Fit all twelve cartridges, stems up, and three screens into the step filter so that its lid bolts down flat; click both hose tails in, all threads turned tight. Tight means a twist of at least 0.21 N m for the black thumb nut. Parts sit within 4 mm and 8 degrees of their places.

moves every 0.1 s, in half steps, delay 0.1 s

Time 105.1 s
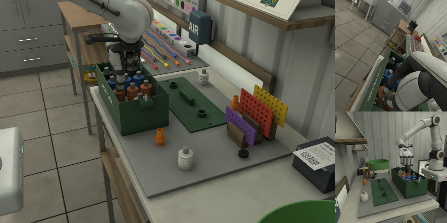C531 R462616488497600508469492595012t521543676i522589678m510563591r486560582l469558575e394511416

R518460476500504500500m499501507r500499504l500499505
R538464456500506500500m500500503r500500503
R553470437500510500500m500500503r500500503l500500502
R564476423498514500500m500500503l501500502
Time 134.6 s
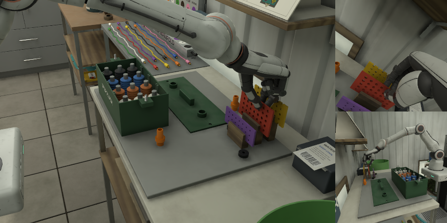C531 R567615453521597509590477537001t521556676i533578678m509578678r486558586l470557577e428528415

Rr500501496l500501497
hold
R498488500r499501497l500501497
R498476500
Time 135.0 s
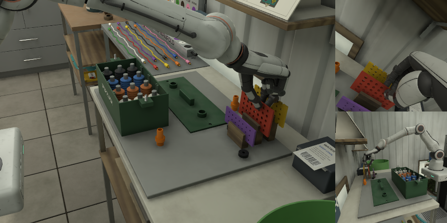C531 R567614453521597509590477537001t521556676i533578678m509578678r486559582l470558574e428528415

R498466500r499502498
R498464500
R491464504500498500500
R481464510500494500500
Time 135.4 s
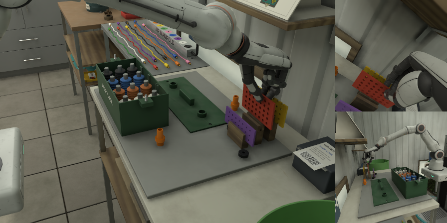C531 R567608453521597509590477537000t521556676i533578678m509577677r485560580l469559573e427527415

R459466523500486500500
R440472535500476502500
R422478547499468504500
R417482552499466504500
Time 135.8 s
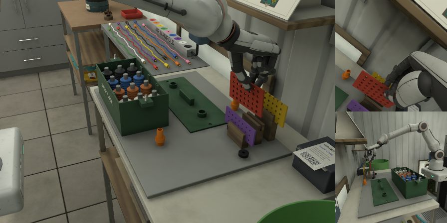C531 R558602459520597511584477549000t521556676i533578678m509577677r485560580l469559572e421523415

R415482553499464504500
R420482550501462504500
R427482546501462504500
R431482547499462504500
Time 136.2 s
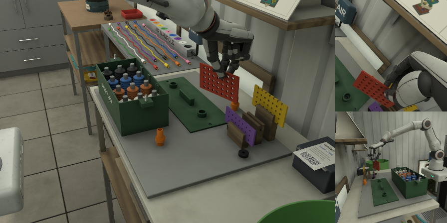C531 R540598470516598514568479570000t521556676i533578678m509577677r485560580l469559572e413518415

R431482547499462504500
R434480543499462506500
R433480545499462506500
R435480546499462504500
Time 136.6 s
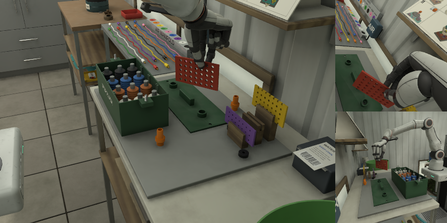C531 R525594481510598516546481587000t521556676i533578678m509577677r485560580l469559572e410517415

R435482546499462504500
R435484546499462504500
R433486547499462504500
R429490546499462504500
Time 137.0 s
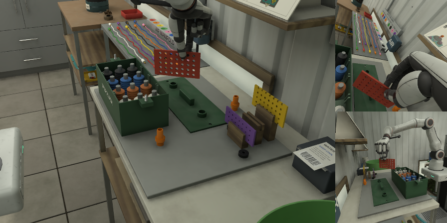C531 R511591491505599516521483596000t521556676i533578678m509577677r485560580l469559572e409516417

R426492548499462504500
R426496548497462503500
R424498549497464503500
R420498550500464502500
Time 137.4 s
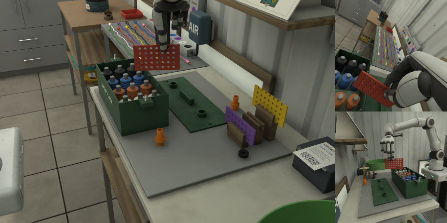C531 R495590502500599515493485599000t521556676i533578678m509577677r485560580l469559572e408517421

R415498553500464502500
R412500556498466501500
R416508555497472503500
R424516549500480502500
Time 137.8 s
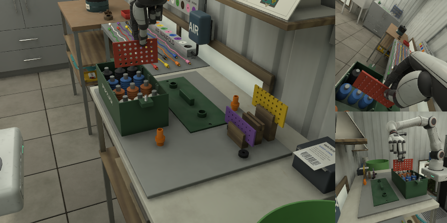C531 R477590514497599513468487594000t521556676i533578678m509577677r485560580l469559572e406517425

R442518535500490502500
R457516522
R477510511501500502500
Ri499494498m500495499r500501499
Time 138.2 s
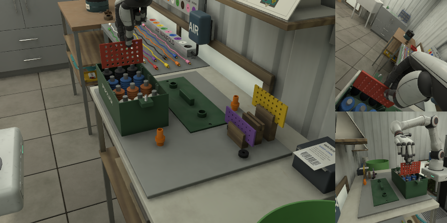C531 R466594521495599511462488592000t521556676i533578678m509577677r485560580l469559572e403516427

hold
hold
R499498498
hold
hold
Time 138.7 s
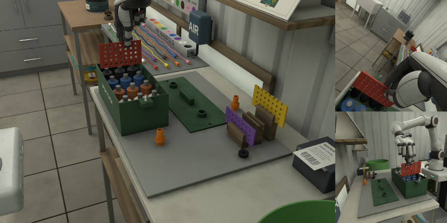C531 R465594522495599512462487592000t521556676i533578678m509577678r486561580l469559572e403516427

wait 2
R499498496
R500502494502498499500
R500504494504496499500
R500504494506498500500
R500506494506498500500
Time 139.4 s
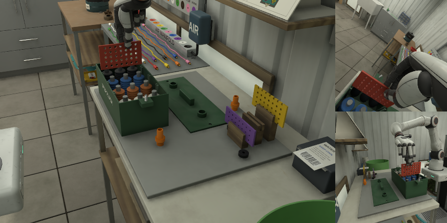C531 R466595521495599514461485591000t521556676i533578678m509577678r486561580l469559572e403516427

R500506494
R499508496
R499506498
R499506498
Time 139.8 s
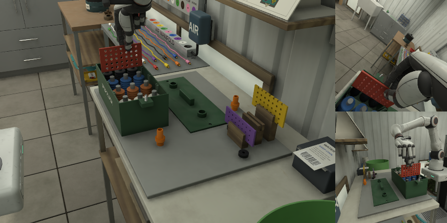C531 R466597521495599516460484590000t521556676i533578678m509577678r486561580l469559572e403516427

R499506498
R499508498
R499508498
R499506496
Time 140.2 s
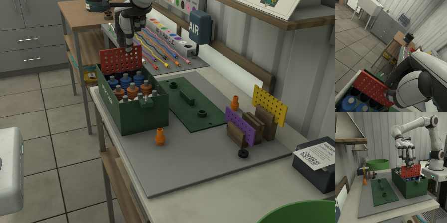C531 R466600521495599516460484590000t521556676i533578678m509577678r486561580l469559572e404516427

hold
hold
hold
R499512498
R499532498
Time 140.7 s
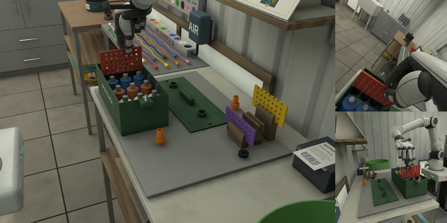C531 R466600521495599516460484590000t521556676i533578678m509577678r486561580l469559572e404516427

R499552498
R499562498
R499560496
R499546496t501512497m500494497
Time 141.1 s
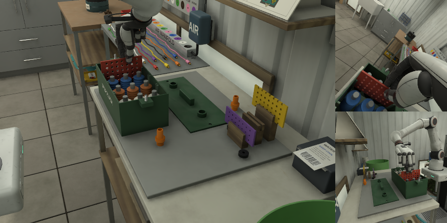C531 R466611521495599516460484590000t521556676i533578678m509577678r486561580l469559572e406518429

R497534495
R499520496
R499508496
hold
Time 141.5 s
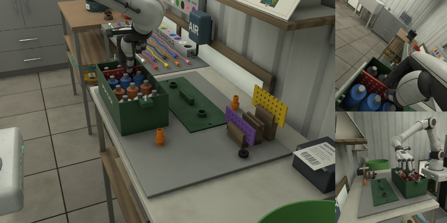C531 R466619521495599516460484590000t521557677i533578678m509578678r486561580l469559572e409519430

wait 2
R499498498t501505498i499496498m499497498
R499500498t500499500i500499500m500499500
Ri500501500m500501500
R499496496t500499500i500502500m500502500
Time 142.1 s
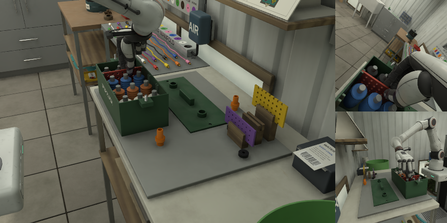C531 R466620521495599516460484590002t521556677i534579678m509578678r486561580l469559572e409519430

R499492496t500498500i500502500m500502500
R499488498t500497500i500503500m500503500
R499476498t500495500i500505500m500504500r500500504l501498504
R500462498i500503500m500503499r500499506l500498504
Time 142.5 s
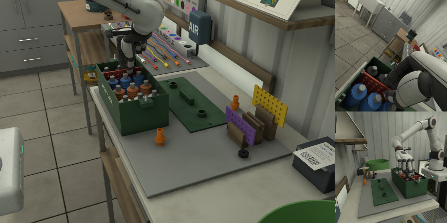C531 R466619521495599516460484590007t521553677i534582678m509581679r486561580l469559572e408519430

R508456492500502500500i500501500r500495507l501497505
R520460484500508500500i500499500r500498507l501498506
R544468472500516500500r500501505l501499505
R563478460502524500500r500501505l500500505
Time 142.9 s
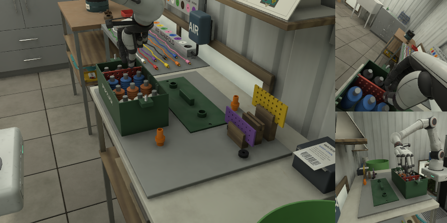C531 R468611519496599516463484591013t521550677i534584678m509584678r486557588l470555579e407518428

R580486452504530501500
R587490447502534500500l501500502
R587492447502536500500r500499501l501500501
R585494449502538499500r500499501
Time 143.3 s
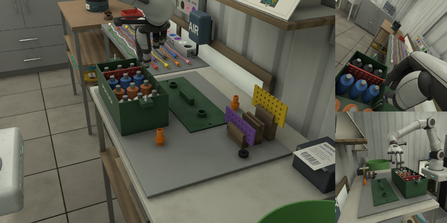C531 R485607510498598518483482597013t521550677i534584678m509584678r486558593l470555584e409518424

R580496452502538499500
R575496455503538497500
R575496455503538497500
R573496454501538496500
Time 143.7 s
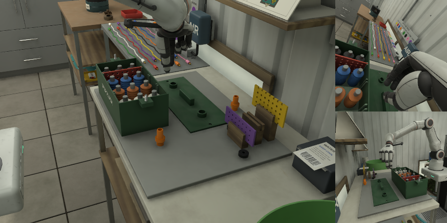C531 R503606500503598520510480597013t521550677i534584678m509584678r486557594l470555584e411518420

R572496458501536496500
R572496458503536497500
R573496456503538497500
R573494456501538496500
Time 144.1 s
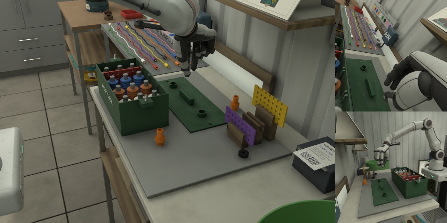C531 R520606490508598520537478590013t521550677i534584678m509584678r486557594l470555584e412518418

R575494457501538496500
R576496459501538496500
R579496456501538494500
R577496455501538494500
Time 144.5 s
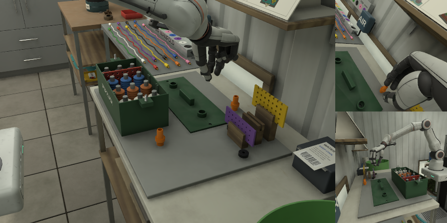C531 R537605481514597518560477576013t521550677i534584678m509584678r486557594l470555584e415520417

R581496454501538494500
R588496454501538496500
R588494452499534496500
R589494450500532494500
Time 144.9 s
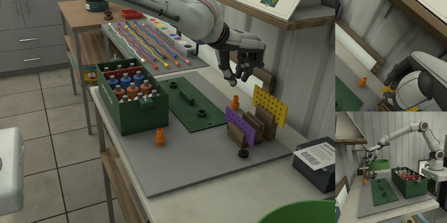C531 R555605470520597515579475556013t521550677i534584678m509584678r486557594l470555584e421523417

R584500453500528494500
R576508459499522496500
R557514471499512496500
R533514483
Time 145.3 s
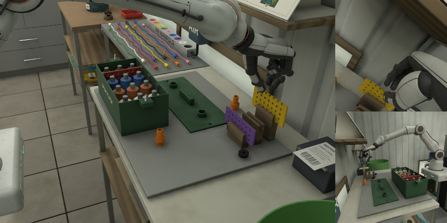C531 R573605460524596511588474539013t521550677i534584678m509584678r486557594l470555584e431531417

R514508493
hold
hold
hold
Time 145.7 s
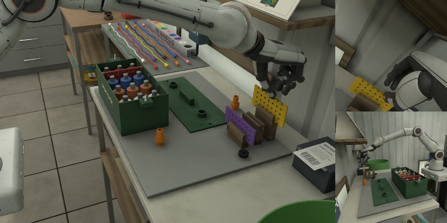C531 R578607457525596510588473538013t521550677i534584678m509584678r486557594l470555584e435534417

hold
hold
R498498501
hold
hold
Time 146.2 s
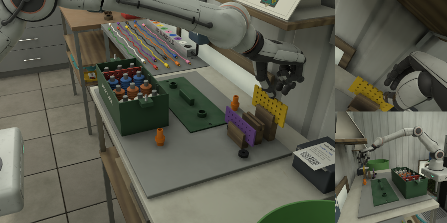C531 R578607457526596510588472538013t521550677i534584678m509584678r486557594l470555584e434534417

hold
R498510500502502500500
R496524499
R497530497502502500500
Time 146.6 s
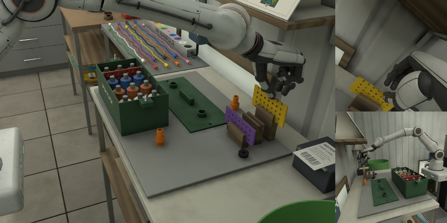C531 R578609458526596511589472537013t521550677i534584678m509584678r486557594l470555584e435534417

R499522498
R499512498
hold
hold
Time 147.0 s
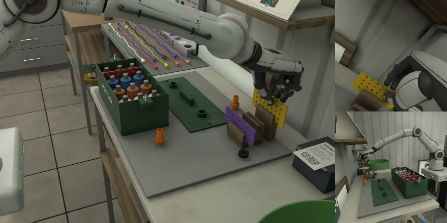C531 R578613457526596511589472536013t521550677i534584678m509584678r486557594l470555584e435535417

R498498500
Rt500503500i500497500m500497500
Rt500505500i500495500m500495500
Rt500505500i500495500
Rt500505500i500495500m500495500
Rt501500500i500495500m500495500
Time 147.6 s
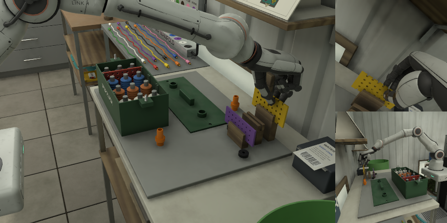C531 R578614457526596511589472537005t521554677i534580678m509580678r486557594l470555584e435535417

Rt500502499i500499499m500499499
Rt501507498i499498499m499499499r500500499l500500499
Rt501513496i499497498m499498498r500500496l501500496
Rt501514496i499495498m499495498
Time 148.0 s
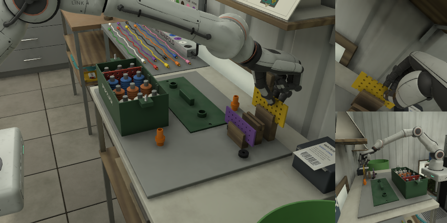C531 R578614457526596511589472537003t521554677i534578678m509578678r486557593l470555584e435535417

Ri499494498r500500496l501501496
Rm500494497r500500496l501501496
Rr500500496
Rr500501496l500501497
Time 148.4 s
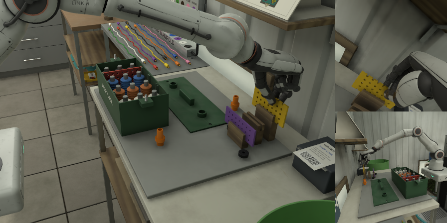C531 R578614457525596511589472537001t521556677i534578678m509578678r486557588l470556579e435535417

Ri498494498r500501496l500501497
R498496500
R498484500r499501496l500501497
R498472500
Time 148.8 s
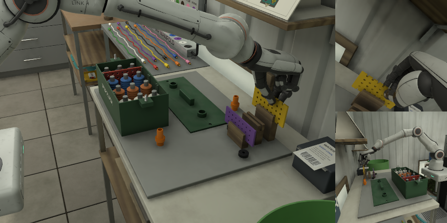C531 R578614457525596511589472537001t521556677i533578678m509578678r486558583l470557575e435535417

R498464500
R496466499500498500500m499495498r500502499l500501499
R489466501500496500500
R476466506500492500500
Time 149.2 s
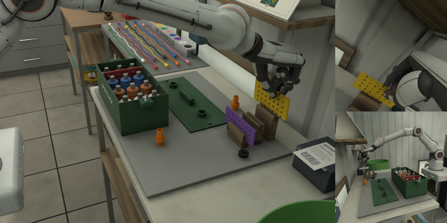C531 R578607458525596511589472537001t521556677i533577678m509578677r486559580l469559573e434533417

R453474515500484502500r499502499
R431486522500476502500
R417492529499468504500
R407494533499464504500
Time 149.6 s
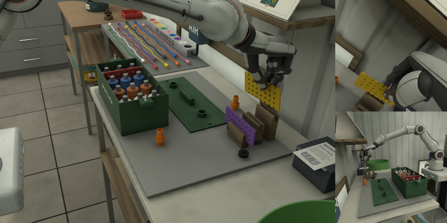C531 R569602461524596513584473547001t521556677i533577678m508578677r485561580l469559572e428528416

R412492532499462506500
R420490532499462506500
R426488531500462506500
R431486530499464506500
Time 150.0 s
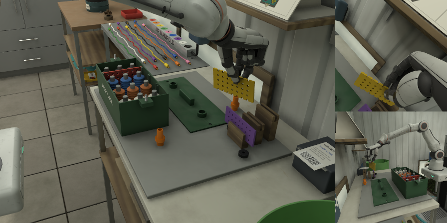C531 R550601468518597517569475568001t521556677i533577678m508578677r485561579l469559572e420522415

R433486531499462506500
R433484531499462506500
R433486529499462506500
R433486529497462505500
